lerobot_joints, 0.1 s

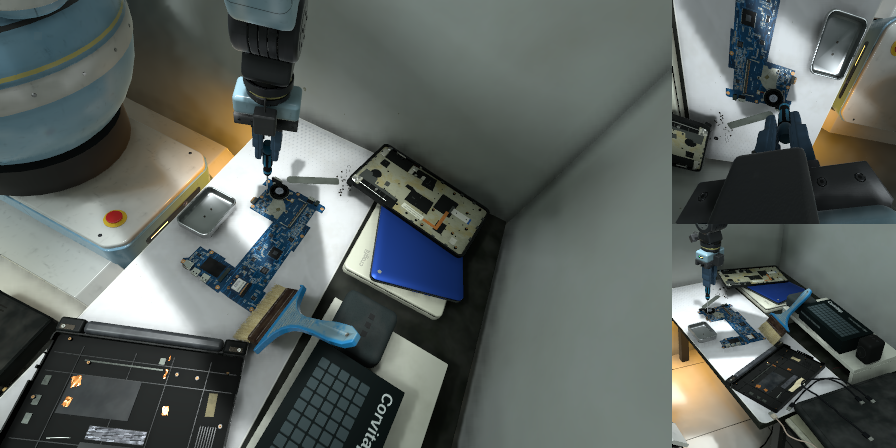R joints 25 75 29 126 59 -32 -5, 567 44 145, -2 2 -100, -91 -41 1, 17. Camera 796 -333 595, -11 56 -82, 89 43 17
{"j1.pos": 24.6, "j2.pos": 75.4, "j3.pos": 29.1, "j4.pos": 126.1, "j5.pos": 58.7, "j6.pos": -32.1, "j7.pos": -4.6, "grip.pos": 18}

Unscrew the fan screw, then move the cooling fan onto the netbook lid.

{"j1.pos": 29.6, "j2.pos": 78.4, "j3.pos": 33.2, "j4.pos": 126.7, "j5.pos": 57.7, "j6.pos": -37.1, "j7.pos": 9.9, "grip.pos": 0}
